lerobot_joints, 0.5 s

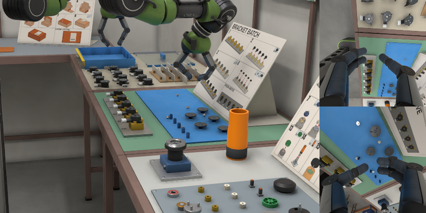R joints -22 26 62 33 -112 58, 523 19 929, 1 0 -100, 87 -50 0, 17, tips 0 -17 129, 12 16 131, -12 16 130. L joints 46 -19 125 29 -79 134, 331 400 991, 0 0 -100, 100 -4 0, 28, tips 0 23 145, 12 -22 147, -12 -22 147. Torso joints 778. Base. Camera 13 -1514 1311, 24 93 -28, 97 -25 2
{"right_j1.pos": -22.0, "right_j2.pos": 26.1, "right_j3.pos": 62.5, "right_j4.pos": 33.1, "right_j5.pos": -111.6, "right_j6.pos": 58.0, "right_grip.pos": 13, "right_thumb_x.pos": 0.0, "right_thumb_y.pos": -17.4, "right_thumb_z.pos": 129.2, "right_index_x.pos": 11.5, "right_index_y.pos": 16.4, "right_index_z.pos": 130.7, "right_middle_x.pos": -11.5, "right_middle_y.pos": 16.2, "right_middle_z.pos": 130.2, "left_j1.pos": 45.7, "left_j2.pos": -18.6, "left_j3.pos": 125.4, "left_j4.pos": 29.5, "left_j5.pos": -78.9, "left_j6.pos": 133.6, "left_grip.pos": 22, "left_thumb_x.pos": 0.0, "left_thumb_y.pos": 23.2, "left_thumb_z.pos": 145.1, "left_index_x.pos": 11.5, "left_index_y.pos": -21.8, "left_index_z.pos": 146.8, "left_middle_x.pos": -11.5, "left_middle_y.pos": -22.0, "left_middle_z.pos": 146.6, "t1.pos": 777.5, "forward.pos": 0.0, "left.pos": 0.0, "turn_left.pos": 0.0}

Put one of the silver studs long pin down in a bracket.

{"right_j1.pos": -21.8, "right_j2.pos": 35.4, "right_j3.pos": 48.1, "right_j4.pos": 29.0, "right_j5.pos": -111.8, "right_j6.pos": 48.1, "right_grip.pos": 14, "right_thumb_x.pos": 0.0, "right_thumb_y.pos": -17.9, "right_thumb_z.pos": 129.1, "right_index_x.pos": 11.5, "right_index_y.pos": 17.0, "right_index_z.pos": 130.3, "right_middle_x.pos": -11.5, "right_middle_y.pos": 16.5, "right_middle_z.pos": 130.4, "left_j1.pos": 45.8, "left_j2.pos": -18.7, "left_j3.pos": 125.5, "left_j4.pos": 29.5, "left_j5.pos": -78.9, "left_j6.pos": 133.6, "left_grip.pos": 22, "left_thumb_x.pos": 0.0, "left_thumb_y.pos": 22.4, "left_thumb_z.pos": 145.1, "left_index_x.pos": 11.5, "left_index_y.pos": -22.6, "left_index_z.pos": 147.0, "left_middle_x.pos": -11.5, "left_middle_y.pos": -21.9, "left_middle_z.pos": 146.6, "t1.pos": 777.5, "forward.pos": 0.1, "left.pos": 0.0, "turn_left.pos": 0.0}
